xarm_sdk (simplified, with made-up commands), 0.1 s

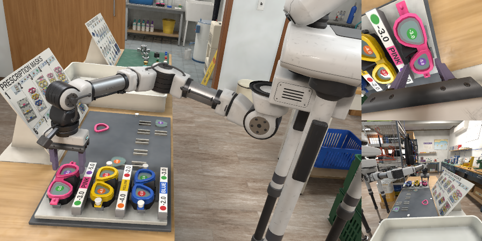R 732 331 71, 0 0 -100, 96 28 0, 66. Base. Camera 252 901 619, 25 -85 -46, -94 -33 11
arm.set_servo_cartesian([732.0, 330.6, 70.7, -180.0, 0.2, 106.3])
arm.set_gripper_position(507)
base.move(0.0, 0.0, 0.0)

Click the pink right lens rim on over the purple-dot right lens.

arm.set_servo_cartesian([732.0, 330.6, 71.2, -180.0, 0.1, 106.3])
arm.set_gripper_position(545)
base.move(0.0, -0.1, 0.0)
